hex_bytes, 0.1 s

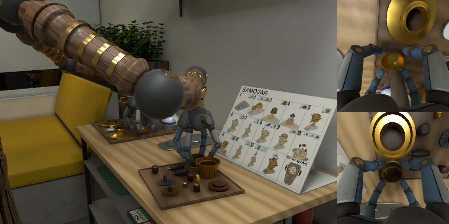R 88 405 1065, 0 100 0, -89 0 46, 76, tips 0 -48 179, 48 0 178, 0 48 179, -48 0 179. L -142 406 1494, 2 100 6, -99 1 13, 85, tips 0 52 179, 52 0 178, 0 -52 178, -52 0 179. Base. Camera 451, -1 22 98, 100 4 0

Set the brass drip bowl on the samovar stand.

800804817800800800B3380083E8007C58008008007C580083B80080080480181780A8047FFA668007C28007C580080080083B80083C800800800800800
